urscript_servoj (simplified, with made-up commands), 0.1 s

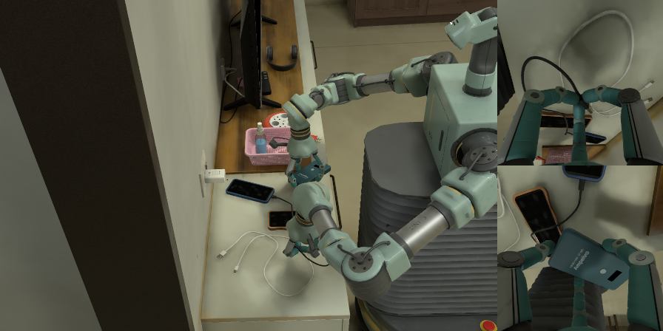R joints 57 36 -58 111 123 -133 -112, 440 -158 108, -7 10 -99, -70 -72 -3, 76, tips 0 -50 145, 43 21 148, -36 19 148. L joints 68 36 -84 111 -144 95 91, 472 111 61, 14 -15 -98, 70 71 -1, 6, tips 0 13 133, 8 -6 132, -8 -7 132. Torso joints 49. Base. Camera 507 1217 1280, 6 -77 -63, -100 -2 -7
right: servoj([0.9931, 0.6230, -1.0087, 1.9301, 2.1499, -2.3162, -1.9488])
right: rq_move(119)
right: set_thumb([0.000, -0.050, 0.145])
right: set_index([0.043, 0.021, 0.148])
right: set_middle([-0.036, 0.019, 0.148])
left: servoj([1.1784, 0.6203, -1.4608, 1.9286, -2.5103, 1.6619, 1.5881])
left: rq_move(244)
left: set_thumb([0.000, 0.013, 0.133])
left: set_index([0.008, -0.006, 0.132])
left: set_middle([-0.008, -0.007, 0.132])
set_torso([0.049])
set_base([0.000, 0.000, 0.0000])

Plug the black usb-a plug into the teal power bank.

right: servoj([1.0144, 0.6269, -1.0350, 1.9221, 2.1484, -2.2485, -1.7854])
right: rq_move(145)
right: set_thumb([0.000, -0.042, 0.146])
right: set_index([0.028, 0.017, 0.146])
right: set_middle([-0.019, 0.012, 0.145])
left: servoj([1.1814, 0.6386, -1.4579, 1.9351, -2.4795, 1.5994, 1.4737])
left: rq_move(255)
left: set_thumb([0.000, 0.008, 0.130])
left: set_index([0.005, -0.003, 0.129])
left: set_middle([-0.005, -0.003, 0.129])
